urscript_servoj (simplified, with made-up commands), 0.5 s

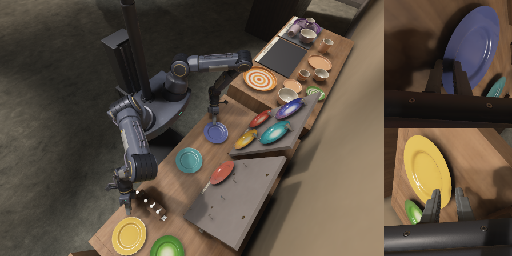R joints 23 69 -44 122 -11 -61 -60, 307 -510 59, 47 -48 -74, -52 53 -67, 22. L joints 31 68 -25 120 111 53 67, 328 261 25, 46 -47 -75, 52 -54 66, 15. Torso joints 569. Base. Camera 589 -441 1147, -27 43 -86, 78 62 6
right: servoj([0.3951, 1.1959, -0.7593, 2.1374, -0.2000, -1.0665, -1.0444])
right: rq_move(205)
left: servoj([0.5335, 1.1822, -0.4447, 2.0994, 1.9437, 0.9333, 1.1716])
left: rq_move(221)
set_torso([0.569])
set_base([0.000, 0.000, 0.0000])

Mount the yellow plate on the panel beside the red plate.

right: servoj([0.3962, 1.1981, -0.7586, 2.1363, -0.1991, -1.0677, -1.0444])
left: servoj([0.4809, 1.0762, -0.4746, 2.1815, 1.9204, 0.9048, 1.2117])
left: rq_move(255)
